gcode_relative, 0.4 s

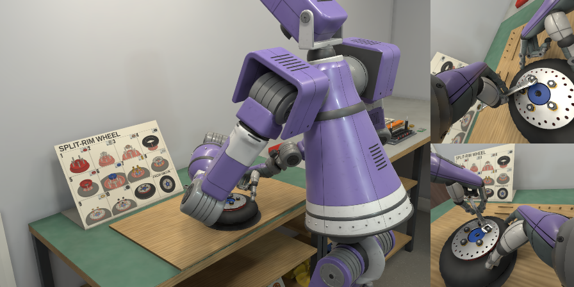R 372 -56 60, 2 65 -76, 100 -2 1, 72, tips 21 -13 122, 15 104 124, 6 43 74, -10 40 66. L 433 40 97, 13 17 -98, -76 65 1, 8, tips 16 -35 124, 24 -58 125, 6 -59 126, -10 -43 55. Base. Camera -591 967 709, 69 -65 -31, -70 -71 -5

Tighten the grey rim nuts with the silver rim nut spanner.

T1 G91 G1 X0.0 Y0.0 Z0.0 A0.0 B0.0 C0.0 S57.0
T2 G91 G1 X-7.6 Y22.4 Z6.4 A0.0 B-0.1 C5.2 S0.0
